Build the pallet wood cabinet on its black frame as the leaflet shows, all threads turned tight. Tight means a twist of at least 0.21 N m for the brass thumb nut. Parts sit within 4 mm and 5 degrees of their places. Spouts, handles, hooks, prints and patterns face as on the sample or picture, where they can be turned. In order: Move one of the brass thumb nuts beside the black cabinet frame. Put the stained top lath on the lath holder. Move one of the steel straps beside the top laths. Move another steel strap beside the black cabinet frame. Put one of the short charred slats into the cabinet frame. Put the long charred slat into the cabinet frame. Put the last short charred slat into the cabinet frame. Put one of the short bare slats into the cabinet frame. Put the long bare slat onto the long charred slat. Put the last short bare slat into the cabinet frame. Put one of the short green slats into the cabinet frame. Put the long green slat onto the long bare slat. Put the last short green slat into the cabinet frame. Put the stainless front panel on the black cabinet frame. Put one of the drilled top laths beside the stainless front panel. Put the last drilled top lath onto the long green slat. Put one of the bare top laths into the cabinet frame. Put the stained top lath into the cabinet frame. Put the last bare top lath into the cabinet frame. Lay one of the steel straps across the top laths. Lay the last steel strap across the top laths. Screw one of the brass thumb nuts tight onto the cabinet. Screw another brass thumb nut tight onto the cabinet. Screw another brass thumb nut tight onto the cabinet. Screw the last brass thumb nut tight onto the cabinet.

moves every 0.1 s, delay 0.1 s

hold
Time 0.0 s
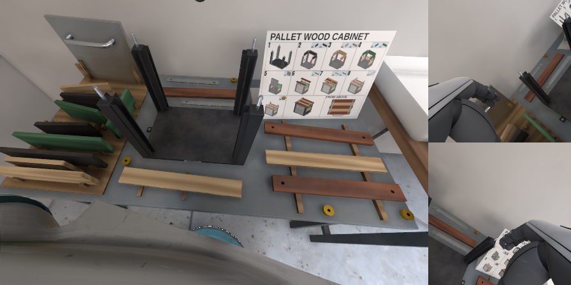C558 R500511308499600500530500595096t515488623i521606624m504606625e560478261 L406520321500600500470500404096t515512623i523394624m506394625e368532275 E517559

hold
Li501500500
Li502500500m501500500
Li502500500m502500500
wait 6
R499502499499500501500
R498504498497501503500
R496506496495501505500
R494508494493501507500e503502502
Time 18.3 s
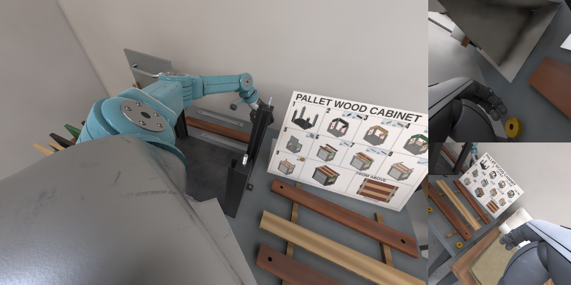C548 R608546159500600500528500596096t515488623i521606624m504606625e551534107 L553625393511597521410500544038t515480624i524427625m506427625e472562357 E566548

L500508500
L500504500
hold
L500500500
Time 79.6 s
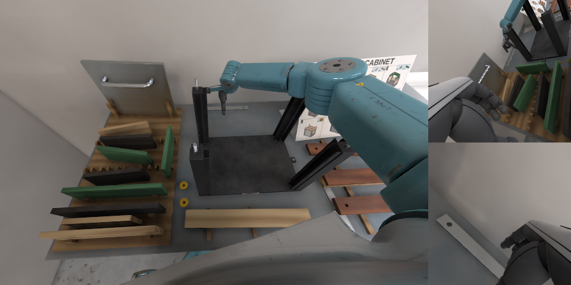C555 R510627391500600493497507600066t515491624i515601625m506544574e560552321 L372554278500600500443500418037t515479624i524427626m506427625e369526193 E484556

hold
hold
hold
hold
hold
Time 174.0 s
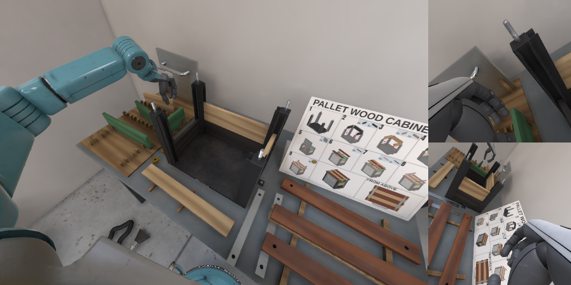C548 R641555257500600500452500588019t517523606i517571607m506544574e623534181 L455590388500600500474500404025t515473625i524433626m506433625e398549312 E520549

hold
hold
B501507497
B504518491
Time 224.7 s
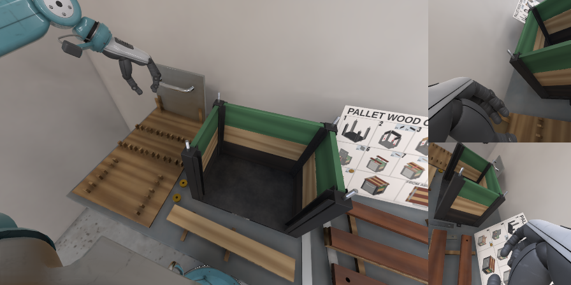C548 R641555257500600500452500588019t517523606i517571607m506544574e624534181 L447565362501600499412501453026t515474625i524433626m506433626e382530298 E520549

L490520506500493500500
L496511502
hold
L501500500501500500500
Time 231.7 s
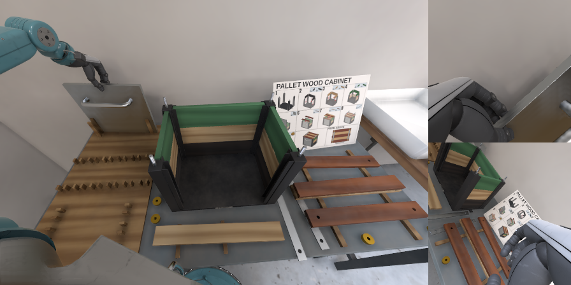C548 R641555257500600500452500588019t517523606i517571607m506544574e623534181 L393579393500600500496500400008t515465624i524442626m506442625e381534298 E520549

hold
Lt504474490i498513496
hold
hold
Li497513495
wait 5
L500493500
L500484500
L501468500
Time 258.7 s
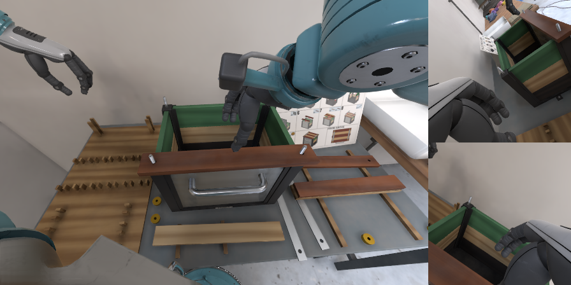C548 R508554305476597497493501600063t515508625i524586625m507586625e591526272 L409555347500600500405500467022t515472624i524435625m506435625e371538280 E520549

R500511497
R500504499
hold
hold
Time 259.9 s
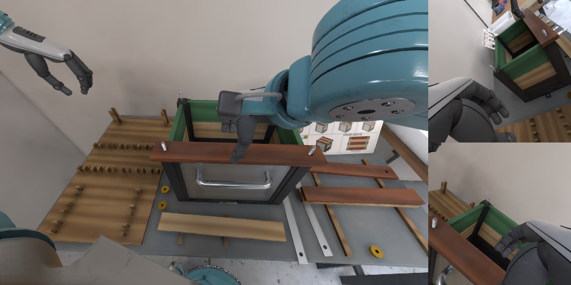C548 R507558303476597497493502600063t515508625i524586625m507586625e592529271 L409555346500600500405500467022t515472624i524435625m506435625e371538284 E520549

B486465567
B485462571
B485461574
B485460577
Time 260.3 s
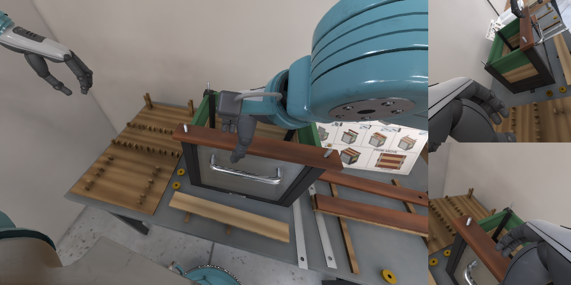C548 R507558303476597497493502600063t515508625i524586625m507586625e592529270 L409555346500600500405500467022t515472624i524435625m506435625e371538285 E520549

B485459577
B485460576
B485462573
B486464569
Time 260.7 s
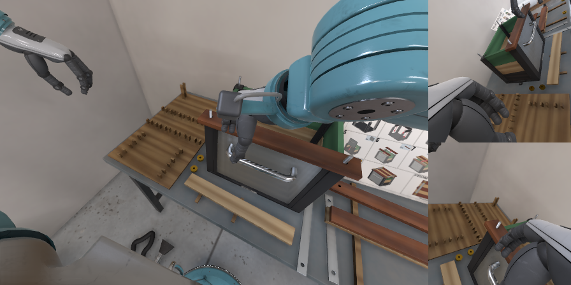C548 R507558303476597497493502600063t515508625i524586625m507586625e592529271 L409555347500600500405500467022t515472624i524435625m506435625e371538286 E520549

B487467564
B488471557
B490475548
B491479540
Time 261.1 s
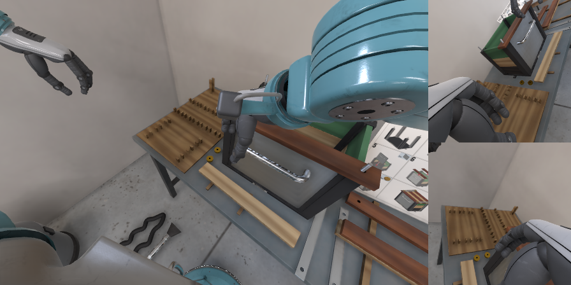C548 R507558303476597497493501600063t515508625i524586625m507586625e592529271 L409555347500600500405500467022t515472624i524435625m506435625e371538284 E520549

B493484530
B496490520
B498496509
hold
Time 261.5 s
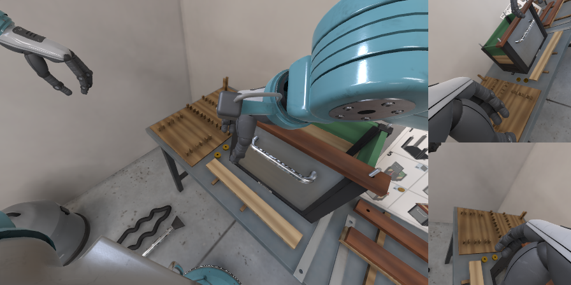C548 R507558303476597497493501600063t515508625i524586625m507586625e592529272 L409555347500600500405500467022t515472624i524435625m506435625e371538281 E520549

hold
hold
hold
R503492500
R509485499500501500500
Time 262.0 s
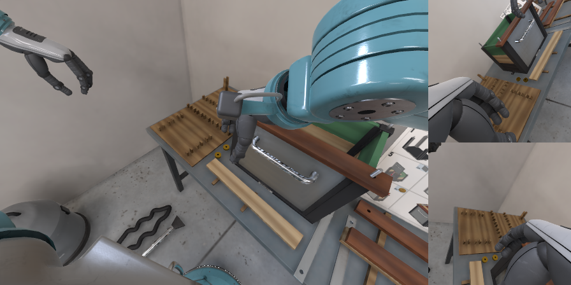C548 R507558303476597497493501600063t515508625i524586625m507586625e592529272 L409555347500600500405500467022t515472624i524435625m506435625e371538280 E520549

R523482497500503499500
R536485495500504498500
R546489494500505498500
R552495493500506498500
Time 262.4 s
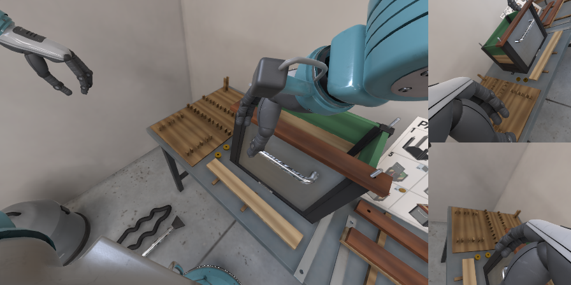C548 R517552302477597498497501600063t515508625i524586625m507586625e598526267 L409555347500600500405500468022t515472624i524435625m506435625e371538280 E520549

R554499493500506498500
R555502493500506498500
R554504493500506497500e532507458
R554506493499507497500
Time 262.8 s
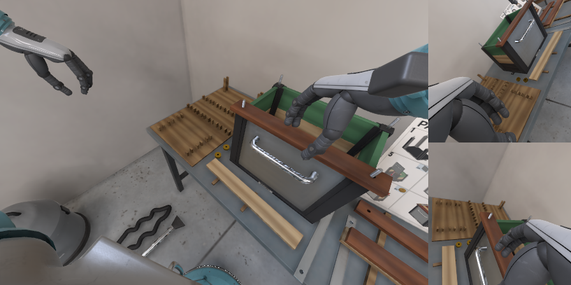C548 R540551299479598500506501600063t515508625i524586625m507586625e614529252 L409555347500600500405500468022t515472624i524435625m506435625e371538280 E520549

R553509493499507497500
R553512493500507497500
R552514492500507496500
R551517491499507496500
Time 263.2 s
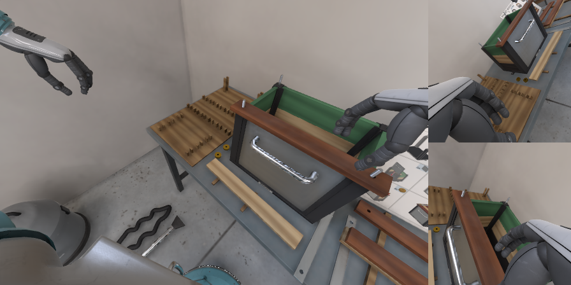C548 R563554295483599502516501599063t515508625i524586625m507586625e624534232 L409555346500600500405500468022t515472624i524435625m506435625e371538280 E520549

R550519491499508496500
R550521490499509496500
R548524489499509496500
R545527487499509496500
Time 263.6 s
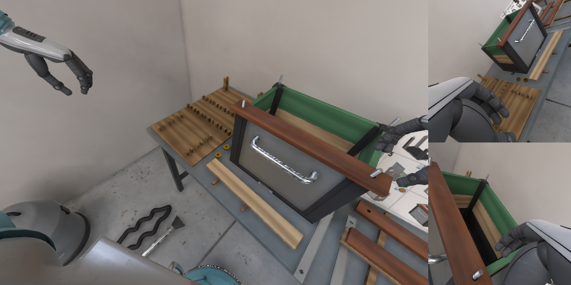C548 R585563291489599502528501596063t515508625i524586625m507586625e628538212 L409555346500600500405500468022t515472624i524435625m506435625e371538280 E520549

R543530486499509496500
R541532485499509497500
R540534484499510498500
R538536484500510498500
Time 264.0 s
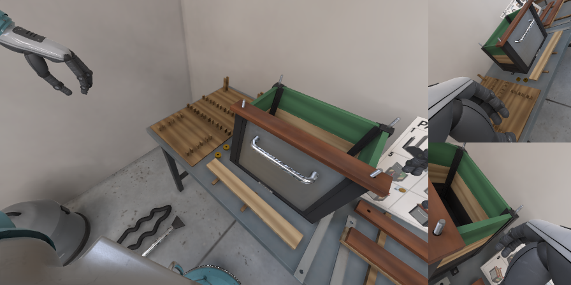C548 R604575285494600502541501591063t515508625i524586625m507586625e627539195 L409555347500600500405500468022t515472624i524435625m506435625e371538280 E520549

R538537483500510498500
R537536483499510498500
R537537483499510499500
R536537483500509499500
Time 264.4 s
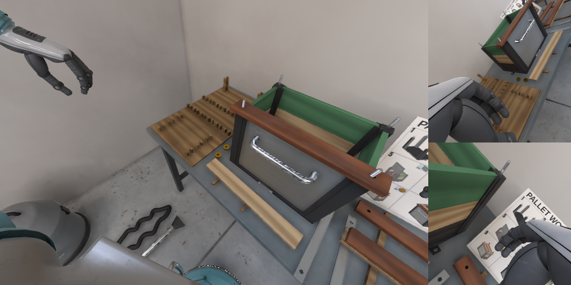C548 R621591277497600501554500584063t515508625i524586625m507586625e625538184 L409555347500600500405500467022t515472624i524435625m506435625e371538280 E520549

R536537483500509499500
R536538483499510499500
R536539483499510499500
R535538484500509498500
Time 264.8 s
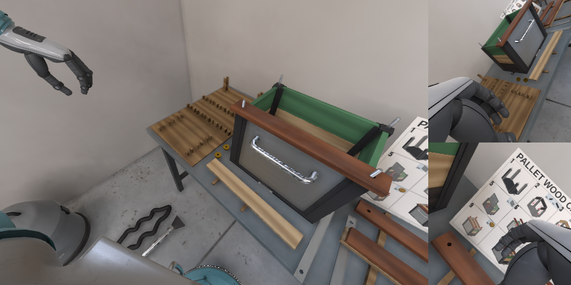C548 R637608269498600501565501576063t515508625i524586625m507586625e623537180 L409555347500600500405500467022t515472624i524435625m506435625e371538280 E520549

R531536485500508499500
R527534487499507499500
R518527491499505499500
R509519496500503499500
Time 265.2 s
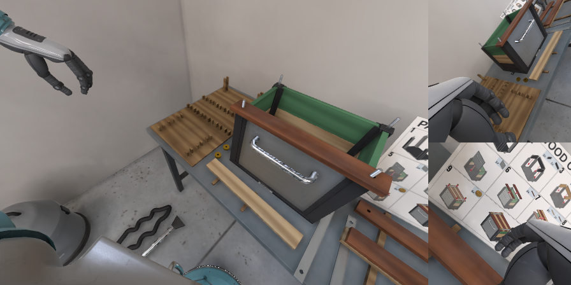C548 R651623263499600500574501567063t515508625i524586625m507586625e624540183 L409555347500600500405500467022t515472624i524435625m506435625e371538280 E520549

R504510498
R501504500
hold
hold
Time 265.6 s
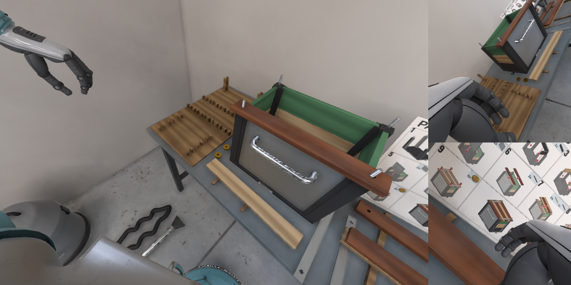C548 R653629261500600500576500565063t515508625i524586625m507586625e625541184 L409555347500600500405500467022t515472624i524435625m506435625e371538280 E520549

hold
R499505500
R498510499
R498512499
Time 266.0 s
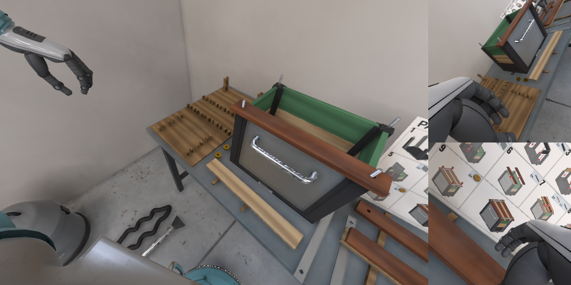C548 R653630261500600500576500565063t515508625i524586625m507586625e625542185 L409555347500600500405500468022t515472624i524435625m506435625e371538280 E520549

R499511499
R500509500
R500508500
R500505500
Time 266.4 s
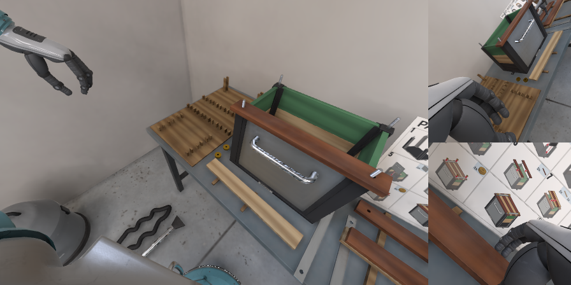C548 R652635261500600500576500565063t515508625i524586625m507586625e625544186 L409555347500600500405500468022t515472624i524435625m506435625e371538280 E520549

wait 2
Rt500502500i500497500m500497500
Rt500504500i500495500m500495500
Rt500504500i500495500m500495500
Rt500504500i500495500m500495500
